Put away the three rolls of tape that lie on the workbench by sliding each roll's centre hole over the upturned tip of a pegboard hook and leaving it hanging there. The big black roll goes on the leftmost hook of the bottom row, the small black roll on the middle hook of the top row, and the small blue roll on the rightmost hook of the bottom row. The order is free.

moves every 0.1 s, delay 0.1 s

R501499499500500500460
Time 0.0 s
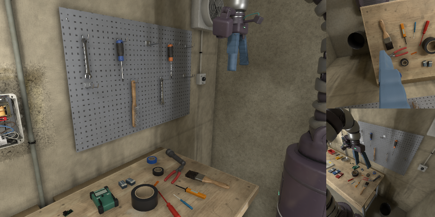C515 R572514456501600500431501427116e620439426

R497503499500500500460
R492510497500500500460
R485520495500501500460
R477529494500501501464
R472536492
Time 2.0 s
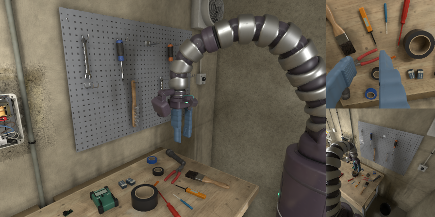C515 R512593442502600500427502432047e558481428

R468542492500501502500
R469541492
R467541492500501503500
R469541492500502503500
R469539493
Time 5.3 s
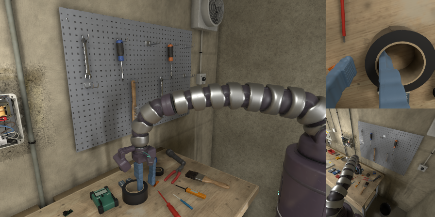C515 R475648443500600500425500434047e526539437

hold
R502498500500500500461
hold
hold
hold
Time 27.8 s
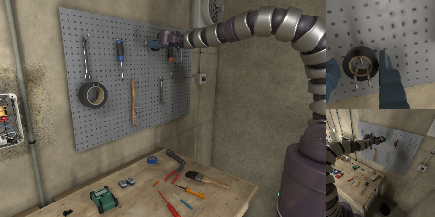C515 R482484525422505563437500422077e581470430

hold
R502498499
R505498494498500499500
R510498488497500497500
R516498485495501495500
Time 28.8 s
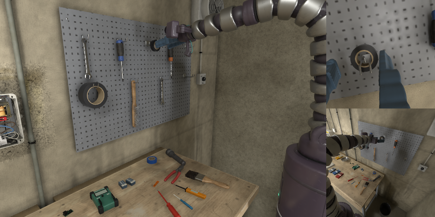C515 R493485515424523561437498422077e598455432

R523507479490501489500
R525514476488500487500
R521527478488500486500
R514539483488500486500
R503547491490499488500
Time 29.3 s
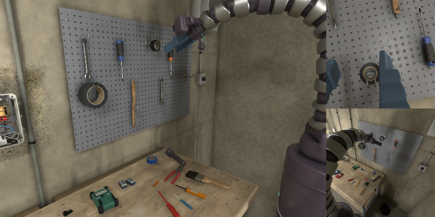C515 R504496503432552552437496422077e613450441

R496550498492499490500
R492550502494499492500
R491550502495499493500
R491551502495498493500
R491550502495498493500
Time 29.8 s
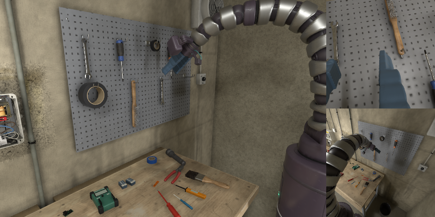C515 R500524503440567543439496421077e602459449

R491550503495499494500
R491551502495499494500
R491551502495498494500
R492550502495498494500
R492551503495499494500
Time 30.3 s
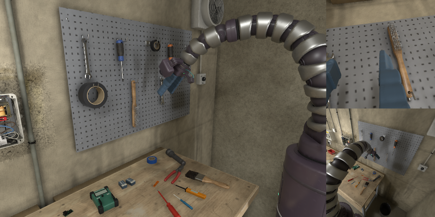C515 R494553505447578533441495419077e588471459

R491548503496499494500
R491549502496498494500
R492549501496498494500
R492551503496499494500
R492551503495499494500
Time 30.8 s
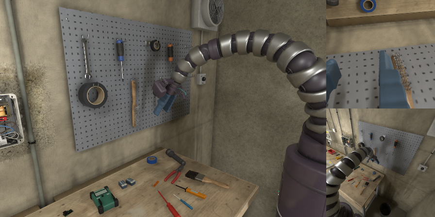C515 R489581507456587524443494418077e573489465

R491550503496499494500
R491549502496499494500
R491549502496499494500
R490546504497499495500
R491545503497498495500e468540506
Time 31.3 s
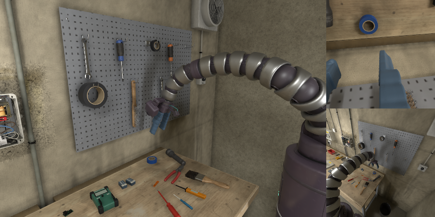C515 R484606508466593515444493417077e558507465

R491546503496498495500e471539514
R492546503496499495500e474541516
R494542501496499495500e479544513
R495531500497499497500e486539508
R497520500498499499500e492529505
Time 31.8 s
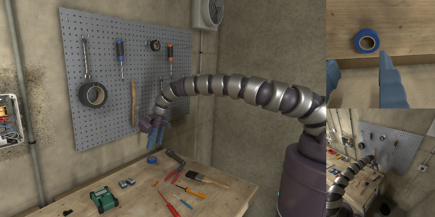C515 R479631510476597507446493416077e543529471

R498509500499499501500e496517503
hold
hold
R501498500500500500500
R501499500
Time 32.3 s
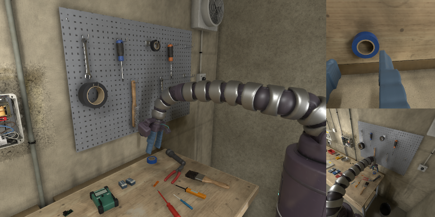C515 R479635510476597505446491416077e541537472

hold
R502503498499500499500
R502510497499500497500
R501517497499500497500
R499520497499500498500
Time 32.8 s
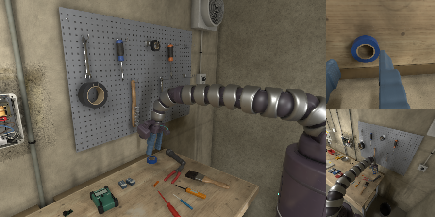C515 R478640509480598504446492416077e539543472

R499522498
R498520500499500500500
R499515501
R500511503
R501505502e502508503
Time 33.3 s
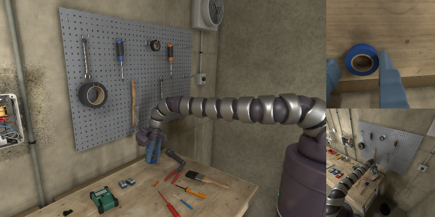C515 R477650509481598502446492416077e538555473

Re501503503
hold
hold
R501496500500500500469
hold
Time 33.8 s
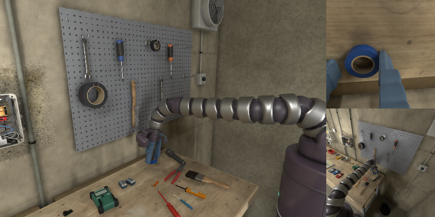C515 R478651509481598502446492416076e538556474

hold
hold
hold
hold
R505491496
R510483492
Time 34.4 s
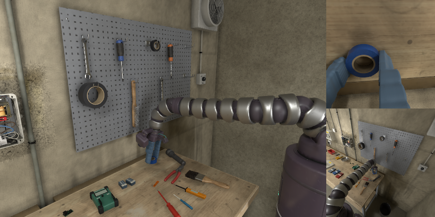C515 R478651509481598502446492416059e539557474

R514473488
R517469486e507456490
R520465484e511456489
R522462485500501499500
R524459489501501500500
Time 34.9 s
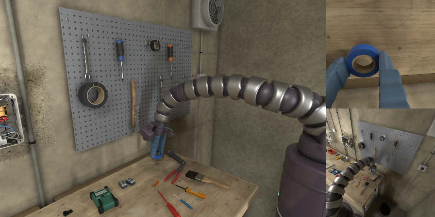C515 R487635501479598503446492416059e545527469

R526457496502501501500
R528454504503501503500
R530455515503501505500
R530456524504501507500
R530458531506502507500
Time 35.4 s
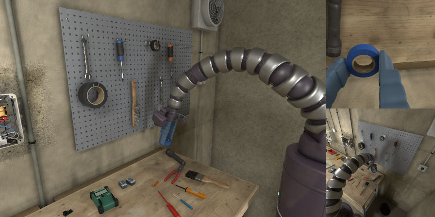C515 R501612504471595510446493416059e566501472

R531459532506502507500
R529460532506502508500
R528459532506502508500
R528460531507502508500
R528460531507502508500
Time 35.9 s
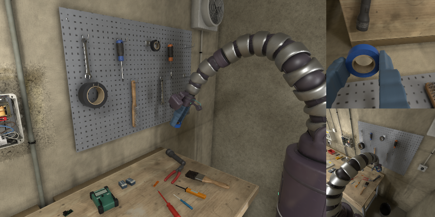C515 R515593519459588522444494417059e586489477

R528462529506502508500
R528460530506502509500
R529460530507502509500
R528459530507501509500
R528460529507501508500
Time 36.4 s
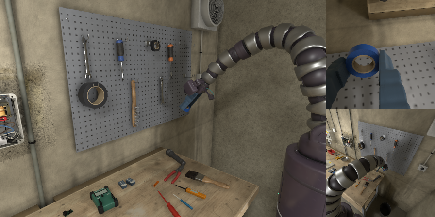C515 R531570537445576535442495418059e616479480

R528461529507502508500
R528460528507502508500
R529460529506502509500
R528461529506502509500
R528461528507502509500
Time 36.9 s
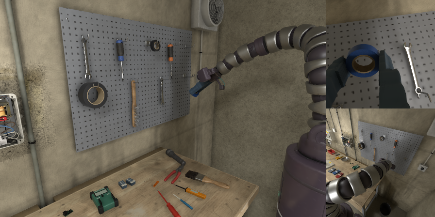C515 R545552552436563544441496419059e636479481

R528459528508502509500
R527460529508502508500e528507500
R523459529507503509500e519503501
R519456529508503509500e515502501
R509457526508502509500e506501503
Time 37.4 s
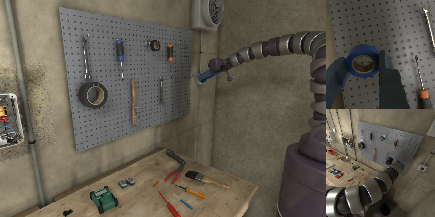C515 R559530569428545553439496421059e653484482

R497461522507502509500e497500505
R492470517506503507500
R492481508505502505500
R495490502
R499495500
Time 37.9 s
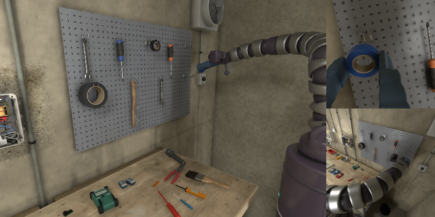C515 R557515578425530559437497422059e652484484

hold
hold
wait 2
R499498497
hold
R499498497
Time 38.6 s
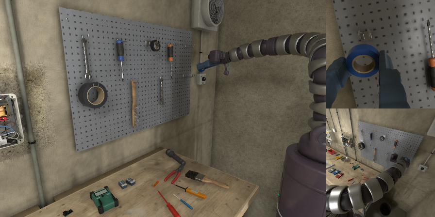C515 R557515578425530559437497422059e651484484

hold
hold
R496504501
R491511505
R486516509
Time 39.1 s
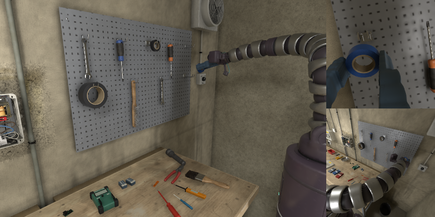C515 R556516579425530559438496422059e651485485

R485517510
R487515507
R491511506
R493508504
R493507503
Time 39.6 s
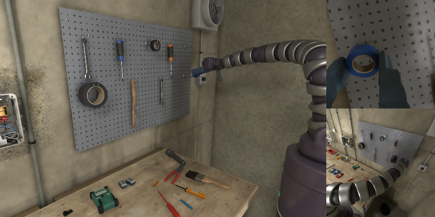C515 R549525585425530559438497422059e643493489

R494506503
R494506504
R494507505e491497508
R494506504502501501500e494498508
R496503502503500503500
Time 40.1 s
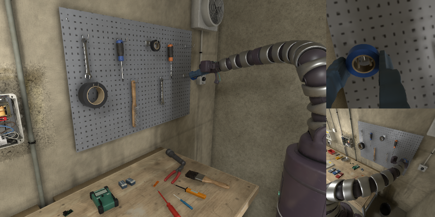C515 R546529588425530560437497423059e638494492

R497499499505499505500
R498498499506500507500
R497499499507500507500
R497499500507500507500
R498498501508500508500
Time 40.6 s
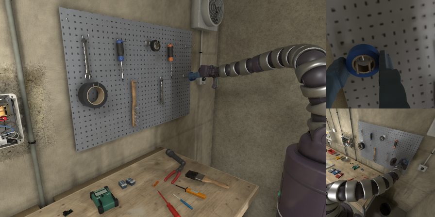C515 R544531589423514562437498422059e639502494

R497498501508499509500
R499497503509500509500
R500498503509500509500
R499499502508500508500
R498499500506500506500
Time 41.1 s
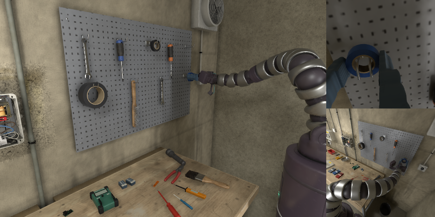C515 R543531591422495562438500422059e638510497

R498502499504500504500
R499503499503500503500e495507505
hold
R500499498
hold
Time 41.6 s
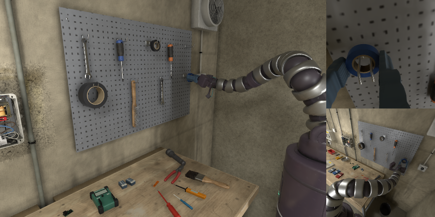C515 R542533591423487562438500422059e635515500

R500499498
R499499498500500500517
hold
R500498498
hold
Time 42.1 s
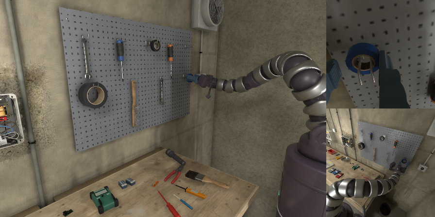C515 R542533591422487562438500422077e635515500

hold
hold
R504498492499500499500
R509498486497500497500e518488496
R518497479495500495500
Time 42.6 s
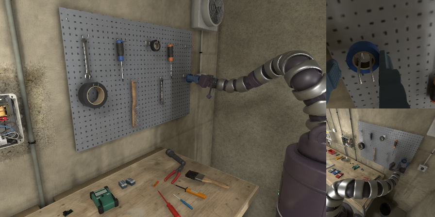C515 R543533590422489562437500422076e637515499

R525498473493499492500
R532499468492499490500
R535500465490499489500
R536502471489500491500
R535503477489500494500e518449483
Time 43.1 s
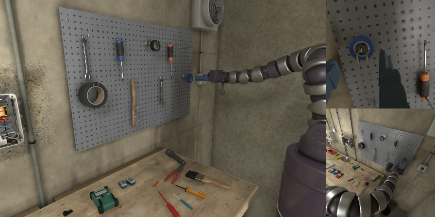C515 R558533573423512562438501422076e661504486

R525503482491500496500e506451488
R515505484495499494500
R508502490
R503499497499499499500
hold
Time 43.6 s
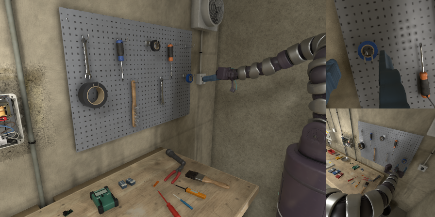C515 R566535567424521561437497422077e664491481

hold
hold
hold
R500498498
hold
hold
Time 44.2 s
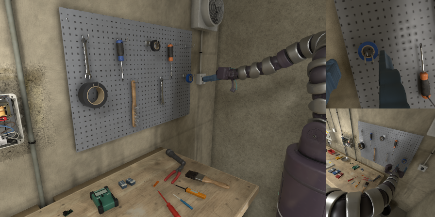C515 R566535567423522561437497422077e663490481

hold
hold
hold
hold
hold
